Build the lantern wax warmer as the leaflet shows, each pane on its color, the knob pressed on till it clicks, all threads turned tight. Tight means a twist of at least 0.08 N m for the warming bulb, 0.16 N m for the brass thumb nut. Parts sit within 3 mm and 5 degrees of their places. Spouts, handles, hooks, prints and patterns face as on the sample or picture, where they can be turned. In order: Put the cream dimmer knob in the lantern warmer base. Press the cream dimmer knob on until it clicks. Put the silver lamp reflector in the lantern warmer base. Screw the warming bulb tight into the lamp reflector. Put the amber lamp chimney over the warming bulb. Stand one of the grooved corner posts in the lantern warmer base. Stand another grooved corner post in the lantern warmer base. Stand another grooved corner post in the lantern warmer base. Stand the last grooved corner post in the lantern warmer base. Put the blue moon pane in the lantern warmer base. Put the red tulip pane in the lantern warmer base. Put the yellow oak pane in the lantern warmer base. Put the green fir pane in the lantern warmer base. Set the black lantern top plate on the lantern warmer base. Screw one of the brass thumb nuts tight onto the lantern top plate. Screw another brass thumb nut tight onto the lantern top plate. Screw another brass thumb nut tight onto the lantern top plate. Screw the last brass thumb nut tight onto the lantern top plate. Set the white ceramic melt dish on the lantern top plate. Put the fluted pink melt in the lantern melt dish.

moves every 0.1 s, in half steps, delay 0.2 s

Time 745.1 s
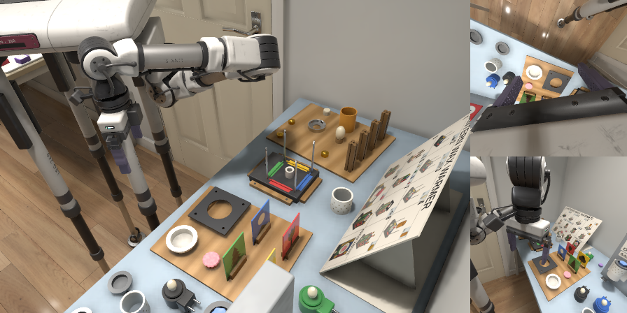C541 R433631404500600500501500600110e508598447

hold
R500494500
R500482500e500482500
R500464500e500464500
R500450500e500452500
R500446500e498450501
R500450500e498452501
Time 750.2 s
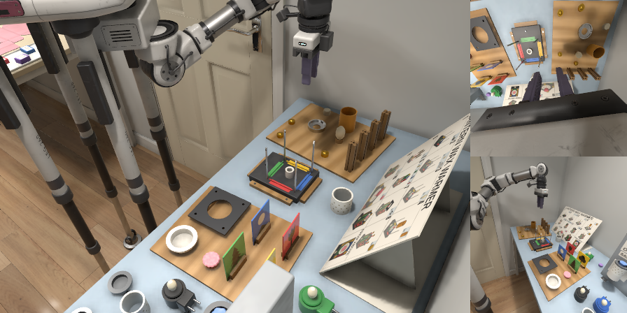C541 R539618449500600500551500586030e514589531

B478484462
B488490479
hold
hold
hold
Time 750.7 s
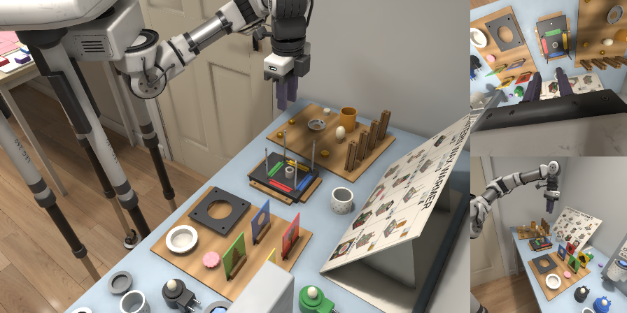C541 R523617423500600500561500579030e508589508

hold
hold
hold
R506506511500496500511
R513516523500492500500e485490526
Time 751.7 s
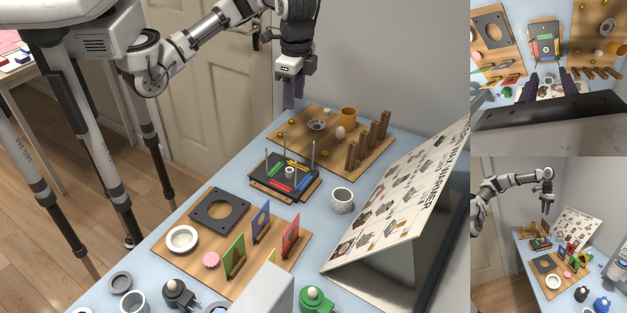C541 R529624435500600500550500587041e504588517

R546552583500468500500
R547552582500470500500
R546554583500470500500
R546554583502470499500
R546552583502470499500
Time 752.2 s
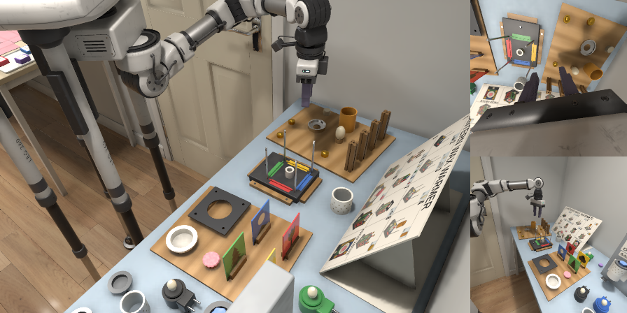C541 R540638457499600499525501597041e496597532

R546552583500470500500
R546552583500470500500
R547552582500468500500
R547552582502470499500
R546552583502470499500
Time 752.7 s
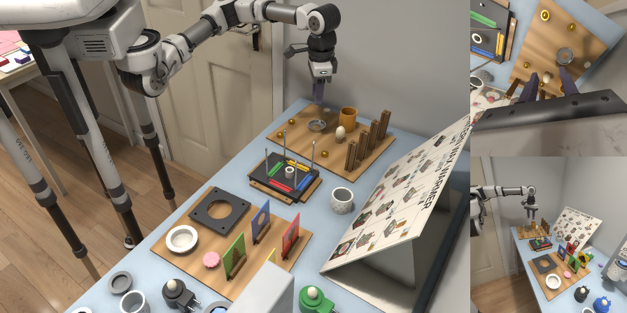C541 R552652478499600500498500600041e490604542

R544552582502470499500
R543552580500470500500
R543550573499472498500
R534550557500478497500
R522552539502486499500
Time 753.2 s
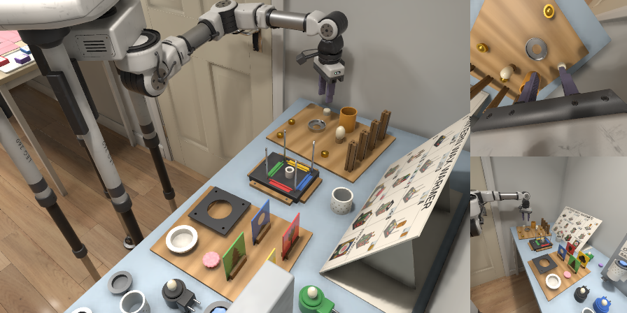C541 R563665499499600500471500596041e486611547

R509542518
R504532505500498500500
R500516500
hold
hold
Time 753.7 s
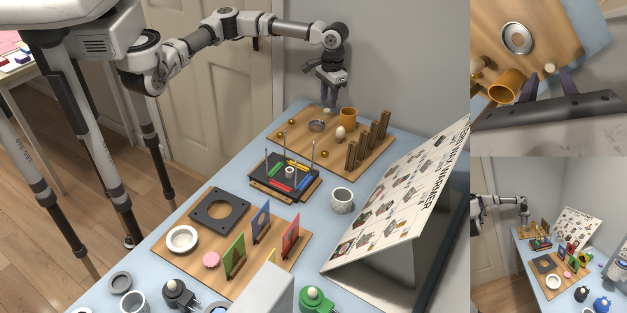C541 R566676507500600500463500593041e486617547

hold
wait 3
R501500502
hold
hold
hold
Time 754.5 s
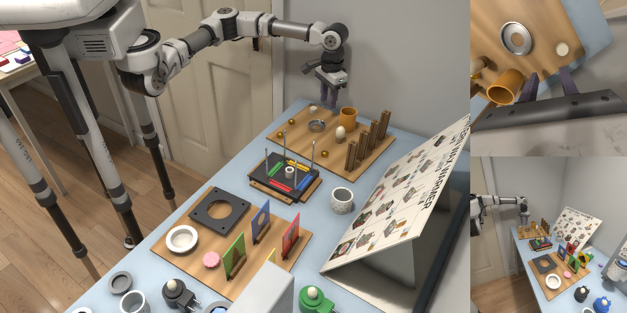C541 R566676507500600500463500593041e485617548

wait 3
R489494506500496500500
R477486513500490500500
R463478521500482500500
R454476525500478500500
R459490521500480500500
R472510513500486500500
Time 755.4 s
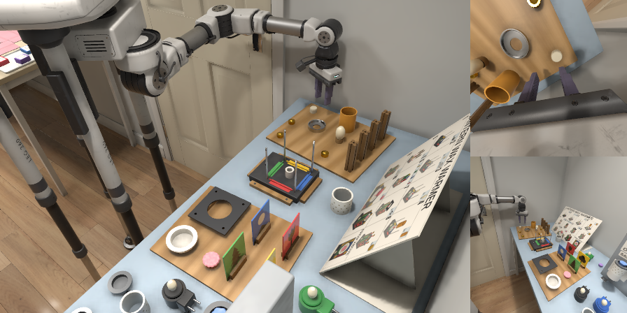C541 R561673510500600500455500589041e482616550

R488526507
R495528504
R500516500
hold
hold
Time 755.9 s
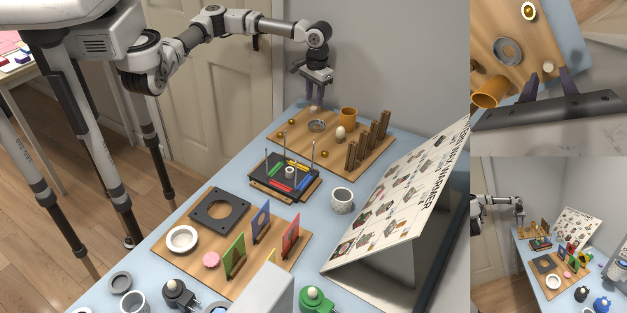C541 R556676512500600500448500585041e475616554

R500500500
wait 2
R500510500
R498522501
R498534501
R500538500
R500534500
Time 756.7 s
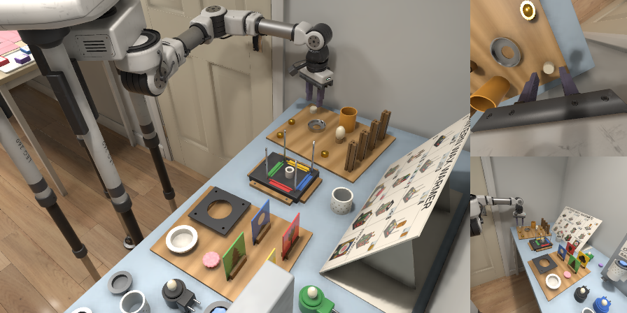C541 R556678512500600500448500585041e476618554

R500526500
hold
R500504500
hold
R500500500500500500460
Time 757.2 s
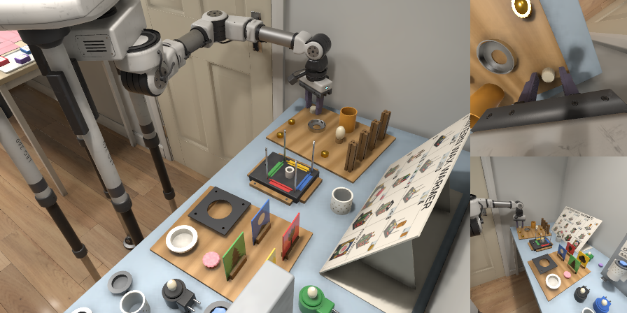C541 R556686512500600500448500585041e476621554

hold
hold
hold
hold
hold
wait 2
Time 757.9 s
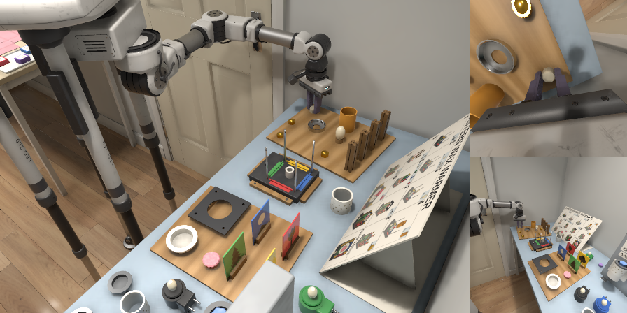C541 R556686512500600500448500585024e476621554

R500486500
R499468498
R495450494500498500500
R488442484500496500500
R471448459500494500500
R456458435500492500500
R445464421500488503500
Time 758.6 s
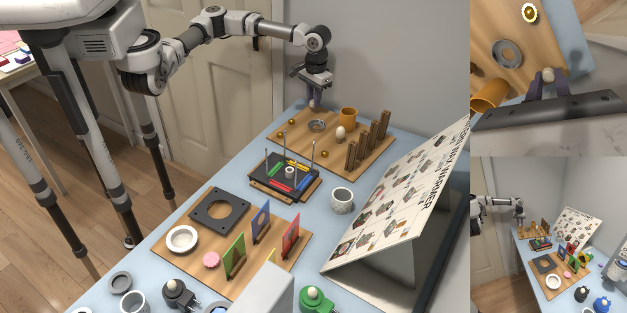C541 R555677511500600500446500584024e475617555

R442462416500488503500
R439462413498488501500
R439462413498488501500
R440464415498486501500
R440464415498486501500e526480478
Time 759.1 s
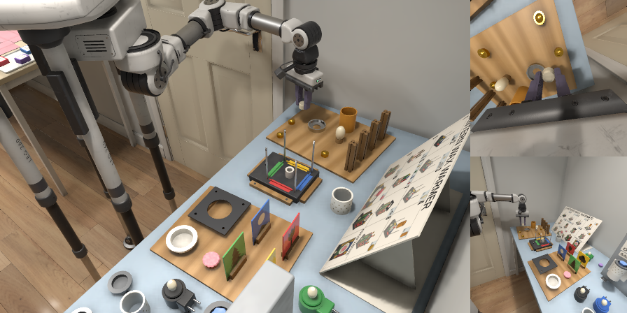C541 R542666491500600500439500579024e476610553

R440464415500488500500
R440462415500488500500
R440462415498488501500
R442466414498488501500
R444484420500488503500
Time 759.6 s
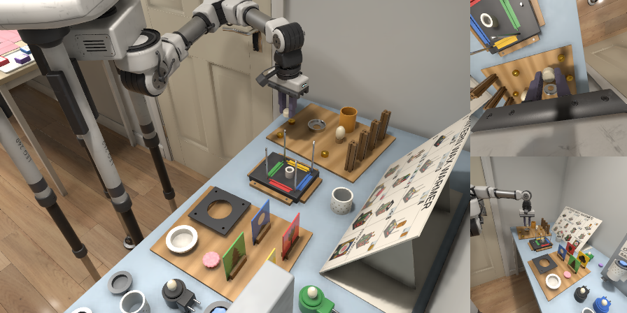C541 R527657469501600500430500572024e483603548

R448508424500488500500
R457544437500490500500
R467572450498492501500
R476586465
R483580478
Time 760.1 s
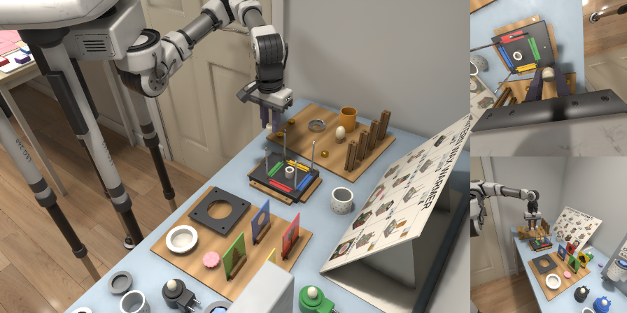C541 R514656449501600500423500564024e493597537

R492560489499498498500
R498538497
R500518500500500500500
hold
hold
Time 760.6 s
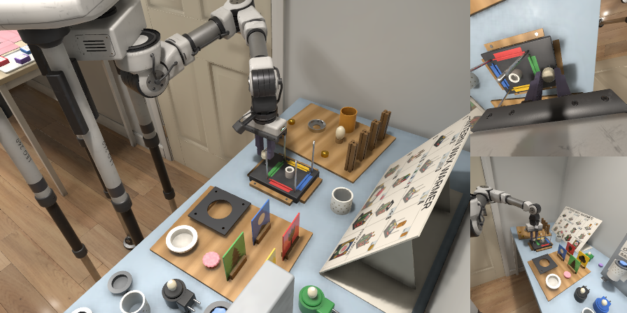C541 R510673443500600499421501562024e498604533

hold
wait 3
R501508502
R501516502
R501522502
R501522502
